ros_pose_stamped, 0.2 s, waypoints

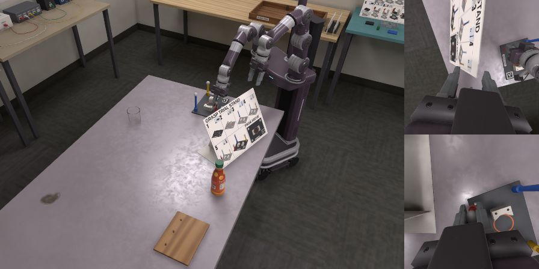R 579 85 102, 31 14 -94, 45 -89 2, 23. L 438 247 330, 26 7 -96, 19 -98 -2, 50. Base. Camera 1464 1490 1341, -36 -65 -67, -88 48 1
right_pose: {position: {x: 0.5787, y: 0.0851, z: 0.1019}, orientation: {x: -0.957, y: -0.232, z: -0.171, w: 0.033}}
right_gripper: {position: 0.0227}
left_pose: {position: {x: 0.4379, y: 0.2474, z: 0.3297}, orientation: {x: -0.986, y: -0.096, z: -0.133, w: 0.021}}
left_gripper: {position: 0.0505}
base: {forward: 0.0000, left: 0.0000, turn_left: 0.000}

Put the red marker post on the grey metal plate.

right_pose: {position: {x: 0.5816, y: 0.0840, z: 0.0991}, orientation: {x: -0.957, y: -0.232, z: -0.171, w: 0.033}}
right_gripper: {position: 0.0000}
left_pose: {position: {x: 0.4379, y: 0.2474, z: 0.3296}, orientation: {x: -0.986, y: -0.096, z: -0.133, w: 0.021}}
base: {forward: 0.0001, left: -0.0002, turn_left: 0.000}
